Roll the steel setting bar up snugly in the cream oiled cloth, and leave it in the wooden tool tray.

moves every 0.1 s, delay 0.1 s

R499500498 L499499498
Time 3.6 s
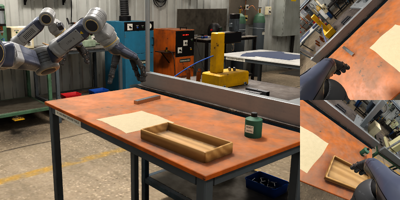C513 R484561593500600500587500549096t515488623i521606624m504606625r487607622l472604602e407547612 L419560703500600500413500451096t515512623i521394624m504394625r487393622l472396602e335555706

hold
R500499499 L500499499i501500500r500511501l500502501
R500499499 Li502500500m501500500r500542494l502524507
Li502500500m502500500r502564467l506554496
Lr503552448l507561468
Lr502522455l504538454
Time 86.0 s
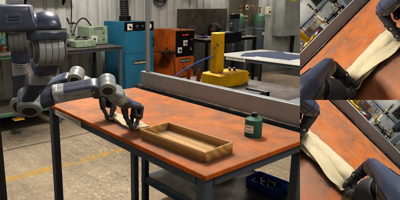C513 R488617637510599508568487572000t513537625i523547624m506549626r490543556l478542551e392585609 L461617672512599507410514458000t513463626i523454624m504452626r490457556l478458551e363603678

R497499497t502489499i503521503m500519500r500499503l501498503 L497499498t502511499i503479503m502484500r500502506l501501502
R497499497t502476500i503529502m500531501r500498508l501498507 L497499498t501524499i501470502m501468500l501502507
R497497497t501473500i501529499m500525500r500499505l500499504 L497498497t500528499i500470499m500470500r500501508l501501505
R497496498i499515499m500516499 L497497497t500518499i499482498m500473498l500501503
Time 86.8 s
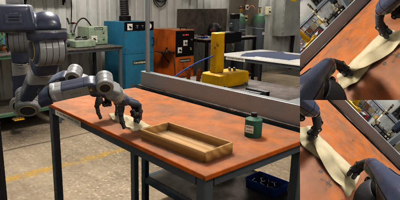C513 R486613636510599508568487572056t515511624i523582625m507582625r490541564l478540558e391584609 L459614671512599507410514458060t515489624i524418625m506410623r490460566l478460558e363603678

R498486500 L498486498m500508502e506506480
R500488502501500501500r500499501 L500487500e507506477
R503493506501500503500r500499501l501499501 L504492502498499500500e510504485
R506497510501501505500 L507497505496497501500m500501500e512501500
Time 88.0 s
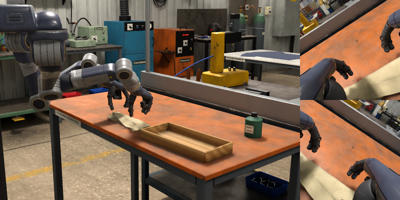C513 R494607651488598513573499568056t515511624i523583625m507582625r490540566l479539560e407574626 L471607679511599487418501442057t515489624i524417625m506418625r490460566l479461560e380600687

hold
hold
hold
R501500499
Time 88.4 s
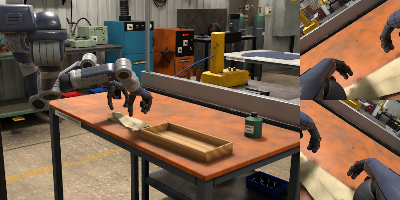C513 R493606650489598514573499568056t515511624i523583625m507582625r490540566l479539560e407574626 L471607679511599487418502442057t515489624i524417625m506418625r490460566l479461560e380600687

R501500498
hold
hold
hold
L500499499e501502493
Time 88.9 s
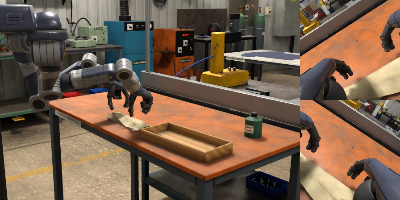C513 R494606650489598514573499568056t515511624i523583625m507582625r490540566l479539560e408574627 L471607679511599487418502442057t515489624i524417625m506418625r490460566l479461560e380600687

Le502506484
Le502507480
Le502506481
L499500499500500500500e502505482
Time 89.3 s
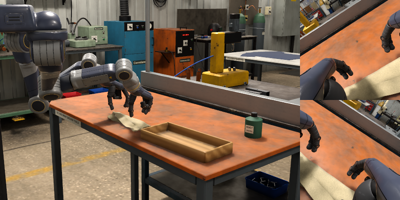C513 R494607650489598514573499568056t515511624i523583625m507582625r490540566l479539560e408574626 L471607679511599487418501442057t515489624i524417625m506418625r490460566l479461560e381602681

L499500499e502504483
Le502503485
R499500499 Le502503486
R493501494499500501500 L492500493499500500500
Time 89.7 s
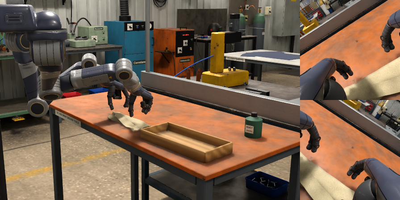C513 R494606650489598514573499568056t515511624i523583625m507582625r490540566l479539560e408574626 L471607679511599487418501442057t515489624i524417625m506418625r490460566l479461560e381604673

R486501488 L483501486499500501500
R483501485499500501500 L481504485499500502500
R483501486499500502500e489501496 L484507486
R484502487e489500496 L490508491499500501500
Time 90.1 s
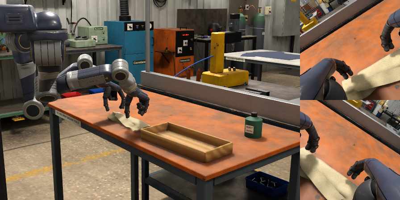C513 R489607646488598513573500568056t515511624i523583625m507582625r490540566l479539560e404576624 L465608675509598485418499442057t515489624i524417625m506418625r490460566l479461560e377606667

R486503488499500501500 L495509495
R488504489 L494506495
R488506490 L490502491
R489508491 L488500489
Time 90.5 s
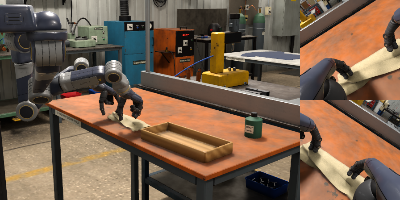C513 R482609641486598511573503568056t515511624i523583625m507582625r490540566l479539560e399577621 L462612672508598484418498442057t515489624i524417625m506418625r490460566l479461560e372606663

R491509493 L487502489
R494511495 L489506490
R497514497 L491511492
R498513498 L493512494
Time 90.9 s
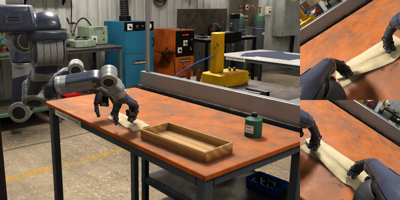C513 R479613638486598511573502568056t515511624i523583625m507582625r490540566l479539560e394579617 L457613667509598484418498442057t515489624i524417625m506418625r490460566l479461560e366606657

R498510498 L494510495
R495506495 L493506494
R492502493 L491502493
R491500492 L491500492
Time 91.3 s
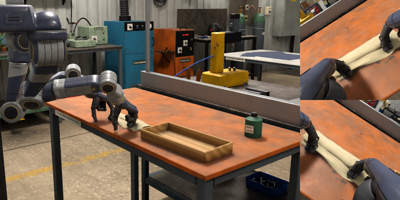C513 R478618637486598511573503568056t515511624i523583625m507582625r490540566l479539560e392580615 L454617665508598484418498442056t515489624i524417625m506418625r490460566l479461560e360605652

R491499492 L492499492
R493493495 L494493495
R496485497e499494505 L496485497
R502478501e506493511 L501478501
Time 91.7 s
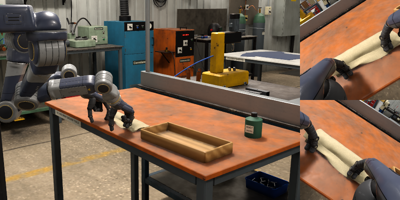C513 R474616635486598511573502568056t515511624i523583625m507583625r490540566l479539560e389580613 L450616662509598484418498442056t515489624i524417625m506418625r490460566l479461560e357605650

R507475505e513494515 L506474505
R514480511e518495517 L515480512
R521488517501500499500e522496516 L523489518501501500500
R527495521e523496515 L528495522501500499500
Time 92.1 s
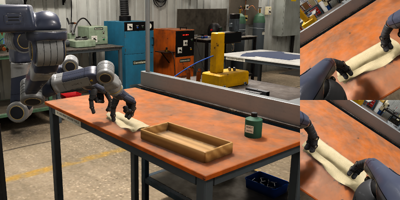C513 R477607637486598511573503568056t515511624i523583625m507583625r490540566l479539560e394577619 L454607665509598485418498442056t515489624i524417625m506418625r490460566l479461560e368606659

R529500523501500498500e524496514 L529499523501500498500
R526501522502500498500e521496511 L527501522
R522502518e519496509 L523502519501500499500
R514501511 L514501512
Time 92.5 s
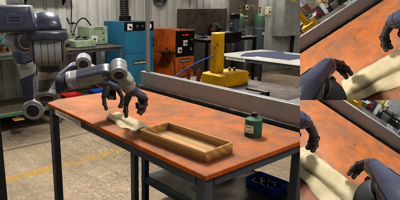C513 R490606647488598513573500568056t515511624i523583625m507583625r490540566l479539560e405575625 L466606675510598486418500443056t515489624i524417625m506418625r490460566l479461560e379605669

R505500504501500499500 L504500503
L500499499
hold
hold
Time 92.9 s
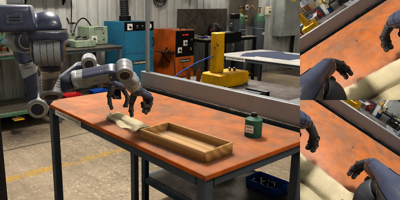C513 R494607651489598513573499568056t515511624i523583625m507583625r490540566l479539560e408574626 L470607679510599486418501443056t515489624i524417625m506418625r490460566l479461560e382605672

hold
R500502499 L506506504
R500505499 L512511509
R500507500 L511513509
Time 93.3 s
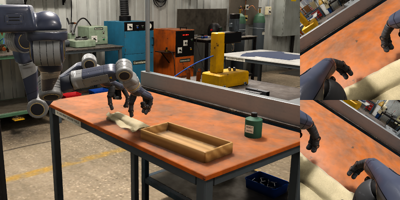C513 R494607650489598514573499568056t515511624i523583625m507583625r490540566l479539560e408575626 L471608679510599486418501443056t515489624i524417625m506418625r490460566l479461560e382605672

R500507500 L506512505
R499507499 L498507498
R499507498 L491501493
R499508498 L489501491
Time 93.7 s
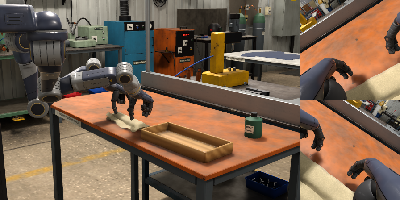C513 R494611651489598514573499568056t515511624i523583625m507583625r490540566l479539560e407577625 L474613681510599486418500443056t515489624i524417625m506418625r490460566l479461560e380605670

R499508499 L490503492
R499509499 L493506494
R499510499 L496509496
R499510499 L498510498
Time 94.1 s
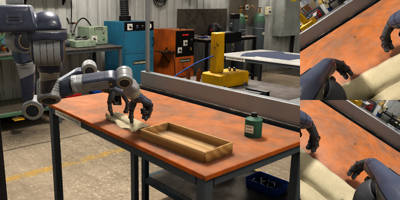C513 R494614650489598514573499568056t515511624i523583625m507583625r490540566l479539560e407578623 L470614679510599486418501443056t515489624i524417625m506418625r490460566l479461560e377606667

R499508499 L499508499
R500504499 L500504499
R500501499
hold
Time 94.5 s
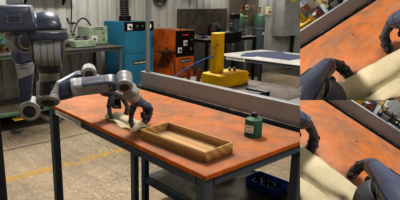C513 R494618650489598514573499568056t515511624i523583625m507583625r490540566l479539560e406579622 L470618678510599486418501443056t515489624i524417625m506418625r490460566l479461560e375606665

hold
hold
L499499499
R499499499
L499499499
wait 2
R498499499t500504500i500495500m500496500 L499499499t500496500i500505500m500504500
R498500498t500505500m500495500 Lt500495500m500505500
R498500498500501500500t500505500i500495500m500495500 Lt500495500i500505500
R498499498t500504500i500495500m500495500 L498500498t500496500i500505500m500505500
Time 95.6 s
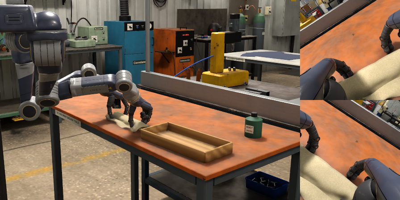C513 R493618650489598514573499568049t515515624i523578625m507579625r490540566l479539560e406580622 L470618678510599486418501443049t515486624i524422625m506421625r490460566l479461560e375606665

R497499498t500504500i500495500m500495500 L498500498500501499500t500496500m500505500
R497500497t500504500i500496500m500495500 Lt500496500i500504500m500505500
Rt500504500i500496500m500495500 L499499498t500496500i500504500m500505500
R498500498500501500500t500504500i500496500m500495500e498497502 L498499498t500496500i500504500m500505500
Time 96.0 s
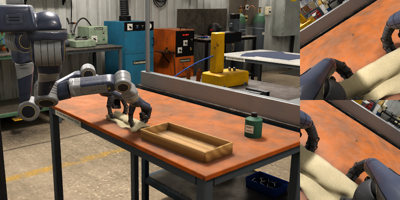C513 R492618650489598514574499568040t515518624i523573625m507574625r490540566l479539560e405580621 L470618678511598486418501443041t515482624i524425625m506426625r490460566l479461560e374606665

Rt500504500i500496500m500495500 Lt500496500i500504500m500505500
Rt500504500i500496500m500495500 L499500499t500496500i500504500m500505500
Rt500504500i500496500m500495500 Lt500496500i500504500m500505500
Rt499504500i500496500m500494500 Lt500496500i500504500m500506499
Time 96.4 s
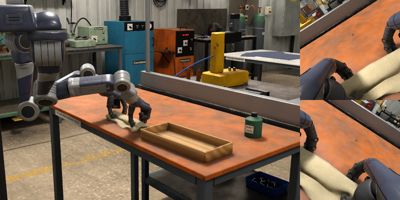C513 R492618649489598514574499567031t516523624i523570625m507569626r490540566l479539560e404579622 L469618678511598486418501443032t515477624i524429625m506430626r490460566l479461560e374606664

Rt499505500i500495500m500494500 Lt500495500i500504500m500506499
Rt500506500i500495500m500494499 Lt500495500i500504500m500506499
Rt500502500i500494500m500493499 Lt500494499i500505500m500506499
Ri500493499m499497499 Lt500498499i499505500m500502499
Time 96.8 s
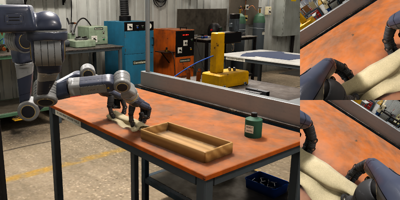C513 R492618649489598514574499567028t515523625i524567626m507566626r490540566l479539560e404579622 L469618678511598486418501443028t515476625i524432625m506433626r490460566l479461560e374606664

Rt500510498i499495499m499495498 Li499506500
Rt501520495i499492497m499492496r500500497l500501498 Li499507499
Rt502529492i498488496m499488495l501500497 Lt500498499i500506499
Rt502530491i498487496m499487495r500500497 Lt500489498i499507498m500504499r500500499l500500499
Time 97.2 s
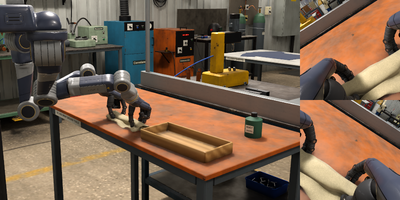C513 R492618649489598514574499567028t515522625i524566626m506564626r490540565l479539559e404579622 L469618678511598486418501443028t515478625i524434626m506435625r490460566l479461560e374606664

Rr500500497l501500497 Lt501481496i498511497m500508497r500500497l501500497
Rr500500497 Lt502474493i498514495m500511496
Rr500500497l500500497 Lr500500497l501499497
Rm500485494r500500497l500500498 Lr500500497l501500497
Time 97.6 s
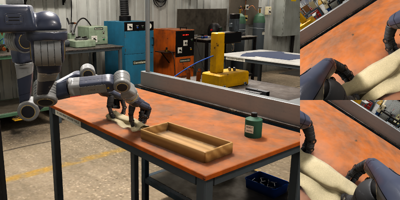C513 R492618649489598514574499567027t516524625i523566626m506565626r491540561l480539555e404579622 L469618678511598486418501443027t516477625i524434626m507435625r490460563l479461557e374606664

Rl500500498 Lm499512495
Rr500501497l500501498 L500499499501501500500t501475493r500500497l500500498
Lr500499497l500500498
Ll500500498
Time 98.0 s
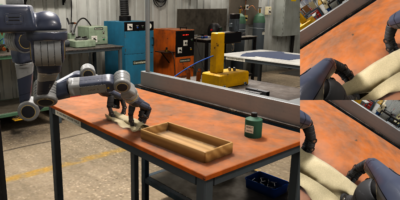C513 R492618649489598514574499567026t516524625i523566626m507565626r491540558l479540553e404579622 L469617678511599487417501444026t517476625i524435626m506435625r490460560l479461554e374606664

Rr499501499l500501499 Lt500474492i497515496r500499497l500499498
hold
Rr499501499l500501499 Li498515496r500499498
Rr500502499l500501499 Ll500499499
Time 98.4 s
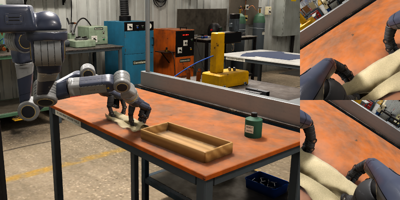C513 R492618649489598514574499567026t515524625i523565626m507565626r490541557l479541551e404579622 L469617678511599487417501444026t517476625i523435626m506435625r490459557l479460552e374606665

Lr500499499
Lr499498499l500499499
hold
Ll500499500
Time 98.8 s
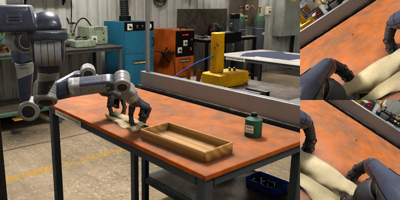C513 R492618649489598514574499567026t516524625i523565626m507565626r490543556l478542551e404579622 L469618678511599487417501444026t517476625i525434626m506435626r490457556l478459551e374606665

L499500498500500500500
hold
hold
hold
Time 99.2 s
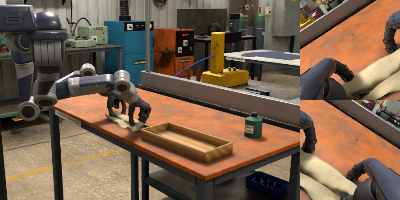C513 R492618649489598514574499567026t516524625i523565626m507565626r490543556l478542551e404579622 L469618678510599486418501443026t517476625i525434626m506435625r489457556l478458551e374606665

hold
Lm500512495
hold
hold
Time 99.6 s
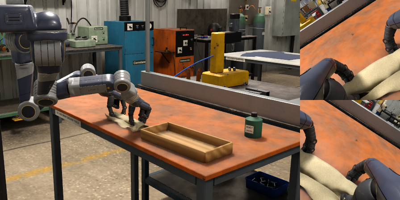C513 R492618649489598513574499567026t516524625i523565626m507565626r490543556l478542551e404579622 L469618678511599487418501443026t516476624i525434626m507435626r489457556l478458551e374606665

R499500499 Li497516495
L499500499
hold
hold
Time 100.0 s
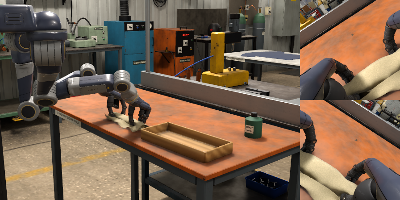C513 R492618649489598513574499567026t516524625i523565626m507565626r490543556l478542551e404579622 L469618678510599487417501444026t516476625i524435626m507436625r489457556l478458551e374606665

hold
hold
hold
hold
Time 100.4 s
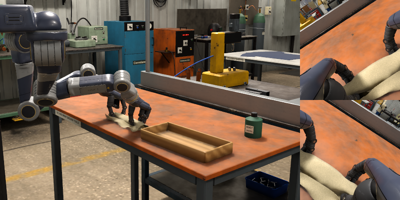C513 R492618649489598514574499567026t516524625i523565626m507565626r490543556l478542551e404579622 L469618678510599487417501444026t516476625i524435626m507436625r489457556l478458551e374606665

hold
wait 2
Re502511491
R500500499e506524479
Re509529472
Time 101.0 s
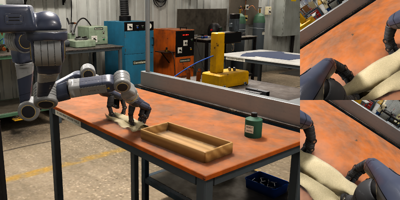C513 R492618649489598513574499567026t516524625i523565626m507565626r490543556l478542551e405581620 L469618678510599486417501444026t516476625i524435626m507436625r489457556l478458551e374606665

Re511529469
Re513526469
Re515523470
Re516520471
